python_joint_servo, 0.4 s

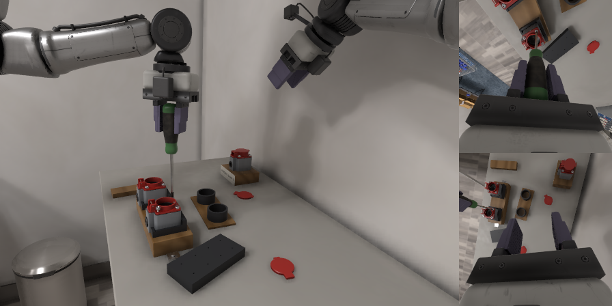R joints -19 37 -16 132 50 -62 -34, 294 -175 346, 29 60 -74, 91 -42 1, 50. L joints -9 15 -61 120 3 -104 69, 138 17 249, -7 0 -100, 11 -99 -1, 29. Torso joints 691. Base. Camera -353 -271 372, 91 30 -30, 33 -94 4
right.servo_j([-0.336, 0.652, -0.276, 2.302, 0.867, -1.089, -0.593])
right.gripper.move(0.050)
left.servo_j([-0.153, 0.259, -1.068, 2.086, 0.054, -1.816, 1.206])
left.gripper.move(0.029)
torso.move(0.691)
base.move(0.000, 0.000, 0.000)

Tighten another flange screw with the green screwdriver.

right.servo_j([-0.336, 0.654, -0.274, 2.305, 0.869, -1.091, -0.592])
left.servo_j([0.130, 0.341, -1.381, 2.069, 0.228, -1.809, 0.540])
left.gripper.move(0.000)
